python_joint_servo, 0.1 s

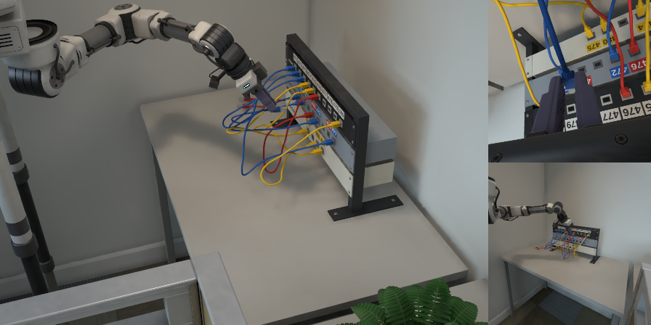R joints -51 86 83 119 -63 -75 -52, 784 -97 262, 54 -18 -82, 30 95 -1, 12. Torso joints 686. Base. Camera 298 -1448 1111, 23 78 -58, 95 -31 -4
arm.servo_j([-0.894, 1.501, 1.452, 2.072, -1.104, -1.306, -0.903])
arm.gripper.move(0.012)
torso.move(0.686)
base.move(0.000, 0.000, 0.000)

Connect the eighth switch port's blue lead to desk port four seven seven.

arm.servo_j([-0.796, 1.522, 1.452, 1.906, -1.072, -1.333, -0.962])
arm.gripper.move(0.000)
torso.move(0.685)
